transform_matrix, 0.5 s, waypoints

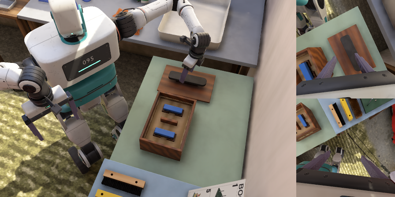R 300 -221 337, 0 0 -100, 0 -100 0, 128. L 273 433 116, -16 -6 -99, -30 95 -1, 76. Base. Camera 890 -256 1190, -47 34 -81, 60 80 -2
right matrix: 1.000 0.000 0.000 0.300 0.000 -1.000 0.001 -0.221 0.000 -0.001 -1.000 0.337; gripper: 0.128
left matrix: -0.939 -0.304 -0.160 0.273 -0.298 0.953 -0.058 0.433 0.170 -0.007 -0.985 0.116; gripper: 0.076
base: 0.000 0.000 0.000

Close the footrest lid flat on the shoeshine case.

right matrix: 1.000 0.000 0.000 0.300 0.000 -1.000 0.000 -0.221 0.000 0.000 -1.000 0.337
left matrix: -0.813 -0.574 -0.099 0.257 -0.569 0.819 -0.071 0.464 0.122 -0.001 -0.993 0.083
